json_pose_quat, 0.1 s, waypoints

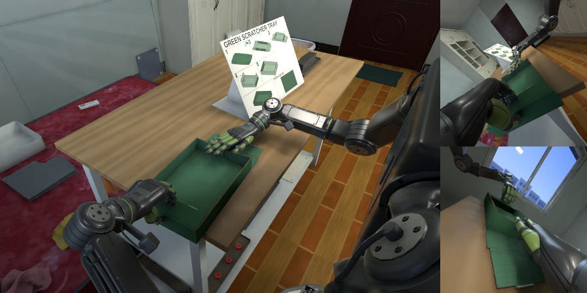R 484 -166 758, 5 52 -85, 34 79 51, 29, tips 52 104 75, 26 143 96, 4 154 102, -19 144 98, -40 124 84. L 483 145 835, 6 -38 -92, -11 92 -38, 29, tips 15 -24 125, 21 -69 125, 4 -68 125, -12 -69 122, -28 -71 109. Base. Camera 131 437 1384, 43 -65 -63, -83 -56 0
{"right": {"position": [0.484, -0.166, 0.758], "rotation": [0.022, -0.172, -0.946, -0.273], "gripper": 0.029, "thumb": [0.052, 0.104, 0.075], "index": [0.026, 0.143, 0.096], "middle": [0.004, 0.154, 0.102], "ring": [-0.019, 0.144, 0.098], "little": [-0.040, 0.124, 0.084]}, "left": {"position": [0.483, 0.145, 0.835], "rotation": [0.018, -0.060, 0.979, -0.195], "gripper": 0.029, "thumb": [0.015, -0.024, 0.125], "index": [0.021, -0.069, 0.125], "middle": [0.004, -0.068, 0.125], "ring": [-0.012, -0.069, 0.122], "little": [-0.028, -0.071, 0.109]}, "base": [0.000, 0.000, 0.000]}

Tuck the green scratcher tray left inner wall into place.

{"right": {"position": [0.483, -0.167, 0.749], "rotation": [0.029, -0.173, -0.950, -0.259], "gripper": 0.030, "thumb": [0.050, 0.104, 0.076], "index": [0.026, 0.143, 0.097], "middle": [0.004, 0.153, 0.102], "ring": [-0.022, 0.136, 0.106], "little": [-0.038, 0.123, 0.084]}, "left": {"position": [0.484, 0.144, 0.829], "rotation": [0.013, -0.061, 0.986, -0.153], "thumb": [0.015, -0.026, 0.125], "middle": [0.003, -0.068, 0.125], "ring": [-0.013, -0.070, 0.122], "little": [-0.028, -0.072, 0.109]}, "base": [0.000, 0.001, 0.000]}
